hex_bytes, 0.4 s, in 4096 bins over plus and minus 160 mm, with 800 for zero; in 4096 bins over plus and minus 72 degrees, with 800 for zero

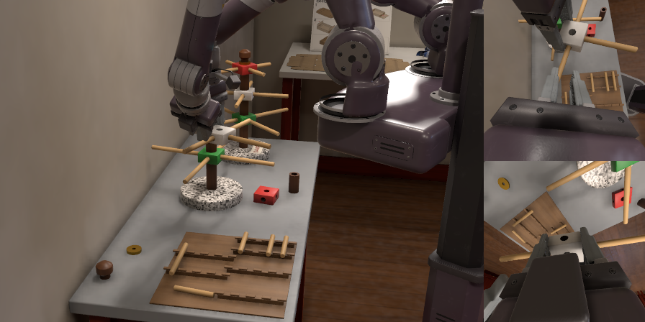R -69 508 1423, 7 100 -7, 53 2 85, 57. L -86 461 1303, 5 73 68, 90 26 -35, 24. Base. Camera 763, 0 38 93, 100 -1 0

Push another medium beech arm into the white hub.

8047F68027F17EE7147FE82487DA9779C8717B5BF6800800800
